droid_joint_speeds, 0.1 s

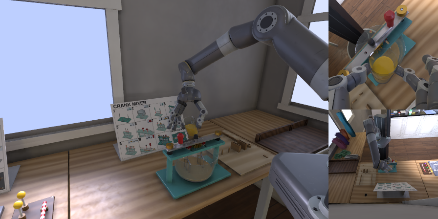R joints -29 46 15 75 -26 104 -63, 438 388 1015, -51 -7 -85, 28 93 -24, 48, tips 0 -38 175, 30 95 176, 0 34 177, -30 94 177. Torso joints 782. Base. Camera -318 446 1342, 94 8 -32, 9 -100 1

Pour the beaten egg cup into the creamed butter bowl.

[0.07, -0.01, -0.02, 0.05, -0.02, -0.06, -0.06, 0.78, 0.000, 0.000, 0.000, 0.000, 0.000, 0.000, 0.000, 0.000, 0.000, 0.000, 0.000, 0.000, 0.000, 0.000, 0.000, 0.00]
